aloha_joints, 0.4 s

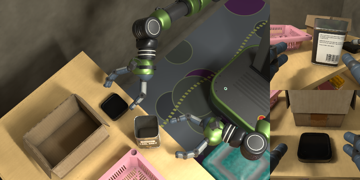R joints -1 23 87 46 -61 55, 799 -140 1208, 90 0 -43, 5 -99 11, 97, tips 0 -57 146, 12 57 147, -12 57 147. L joints 6 27 64 90 -80 1, 771 96 1205, 83 -56 0, -56 -83 0, 93, tips 0 56 145, 12 -55 147, -12 -55 147. Torso joints 816. Camera 1037 377 2421, -21 -37 -91, -73 67 -10
[0.108, 0.465, 1.122, 1.567, -1.398, 0.013, 0.74, 0.000, 0.056, 0.145, 0.012, -0.055, 0.147, -0.012, -0.055, 0.147, -0.020, 0.409, 1.521, 0.798, -1.063, 0.965, 0.77, 0.000, -0.057, 0.146, 0.012, 0.057, 0.147, -0.012, 0.057, 0.147, 0.816]

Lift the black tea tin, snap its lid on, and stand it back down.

[0.008, 0.573, 0.927, 1.595, -1.317, -0.083, 0.75, 0.000, 0.056, 0.146, 0.012, -0.055, 0.146, -0.012, -0.055, 0.146, -0.020, 0.454, 1.379, 0.832, -1.001, 0.886, 0.69, 0.000, -0.050, 0.146, 0.012, 0.052, 0.147, -0.012, 0.052, 0.147, 0.816]
